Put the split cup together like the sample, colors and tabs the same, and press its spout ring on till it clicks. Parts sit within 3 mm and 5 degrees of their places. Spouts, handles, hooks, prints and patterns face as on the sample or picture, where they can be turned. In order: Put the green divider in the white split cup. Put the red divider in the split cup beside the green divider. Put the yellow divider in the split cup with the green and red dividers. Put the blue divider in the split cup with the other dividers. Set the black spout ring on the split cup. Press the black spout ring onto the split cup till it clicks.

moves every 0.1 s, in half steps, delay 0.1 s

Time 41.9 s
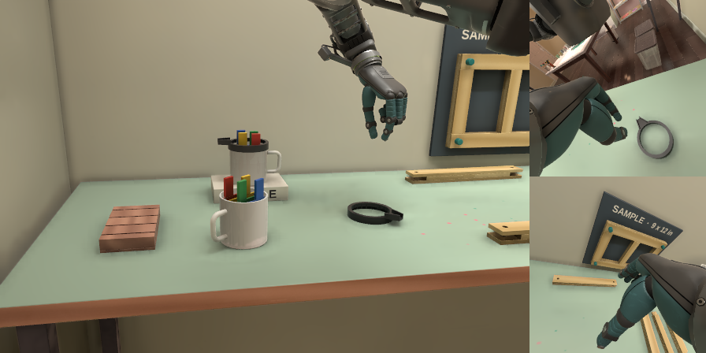C516 R645494478489599506532498595096t515488623i521606624m504606625r487607622e724458421 L562541471502600496445504584005t515468624i516439625m506456574r490459566e523468415

hold
hold
hold
hold
hold
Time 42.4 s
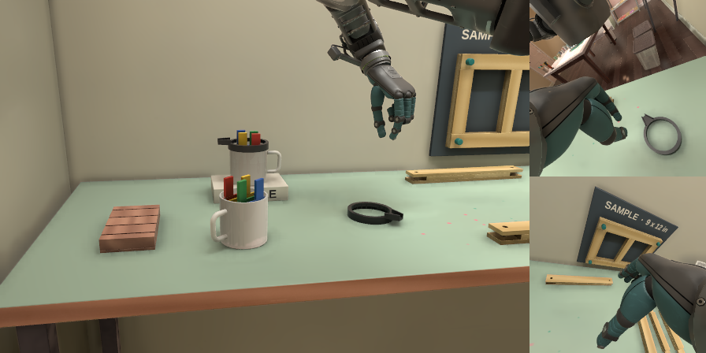C516 R647494478489599506534498594096t515488623i521606624m504606625r487607622e728458419 L565540473502600496447504584005t515468624i516439625m506456574r490459566e527468419

hold
hold
Lt500503501i499493501m500500502
Lt499522502i499473500m499494516r499500509
Lt498544498i500451493m497466538r498486535
Lt499556487i502446485m497436536r496444547
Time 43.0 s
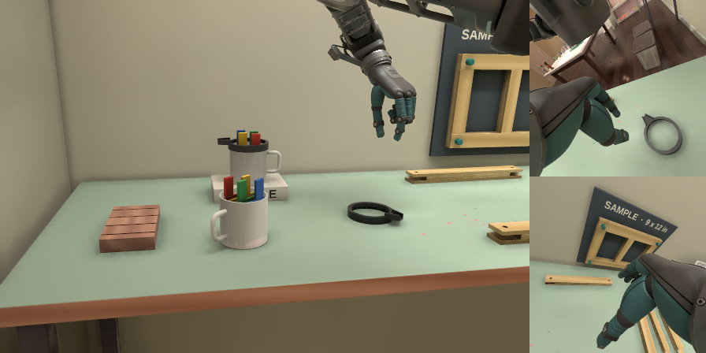C516 R647494478489599506534498594096t515488623i521606624m504606625r487607622e728458419 L565540473502600496447504584027t514480626i515422626m506454585r490460572e527468419

Lt501544484i505460483m496426517r498415528
Lt500526484i506480488m501450498r500431505
Lt501511491i504491493m501477494
Lt501505495i502496497m502489495r500486492
Lt501501500i501500501m501498501r500497500
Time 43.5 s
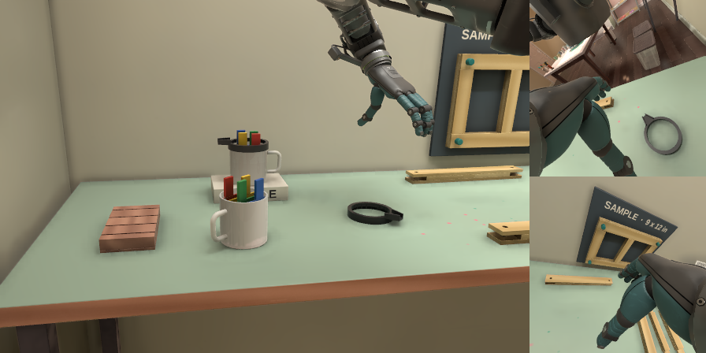C516 R647494478489599506534498594096t515488623i521606624m504606625r487607622e729458419 L565540473502600496447504584096t515535608i521372608m504375611r488376608e527468419

L499500499500494500500t500492508i500511510m500509509r500509508
L497500497500484500500t500488509r500511509
L494502494500472500500t500487508i500513510m500512509r500512509
L494504492501460501500i500507504m500506503r500505503
L493508490503450500500i500507504m500505503r500505503
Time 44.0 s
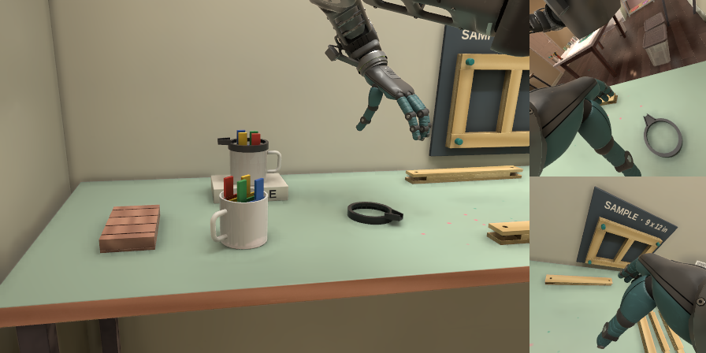C516 R647494478489599506534498594096t515488623i521606624m504606625r487607622e729458419 L564541472502600497434504575096t515523617i521384618m504384621r488384617e524469416

L491514489503444500500t500497502
L490518488500442500500i500501500m500501500
L491520489500442500500t500502499i500504502m500503501
L491522489501442501500i500501500m500501500
L490526488501442501500t500498501i500499500m500499500
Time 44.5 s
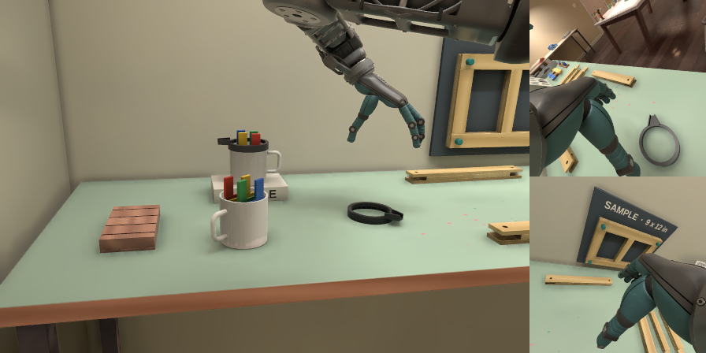C516 R647494478489599506534498594096t515488623i521606624m504606625r487607622e729458419 L562545469502600499405502532096t515520619i521390621m504389622r488388619e513477402

L490528488500442500500t500492503i500500499m500500499
L491530489500442500500t500498501i500499500m500499500
L491530489501442501500t500500501
L491530489501442501500t500502499e497586431
L491528489500444500500e501564438
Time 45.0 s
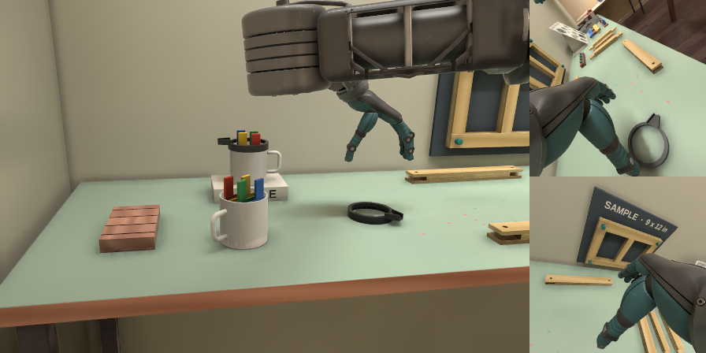C516 R647494478489599506534498594096t515488623i521606624m504606625r487607622e729458419 L560552467501600500402501479096t515518620i521388621m504388622r488388619e507499383

L493526490499448501500
L494520492499458501500
L497514494500470500500
L497508497500484500500
L499504499500494500500
